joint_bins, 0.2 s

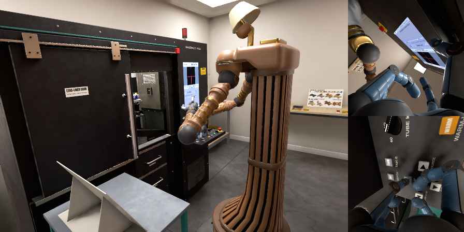R joints 57 56 -117 115 27 -77 -63, 591 -158 840, 38 0 -93, -66 71 -27, 14, tips 0 0 178, 35 0 132, 0 34 132, -34 0 132. L joints 81 54 -122 136 -9 -3 -38, 526 -18 1202, 50 -86 9, 87 50 -1, 150, tips 0 93 178, -26 0 113, 0 -77 179, -77 0 179. Torso joints 460. Base. Camera -427 1391 1492, 63 -74 -22, -77 -64 -5

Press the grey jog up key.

128 128 128 128 128 128 128 19 128 128 128 128 128 128 128 128 128 128 128 128 128 128 128 128 128 128 128 197 128 128 128 128 128 128 128 128 128 128 128 128 128 128 128 128
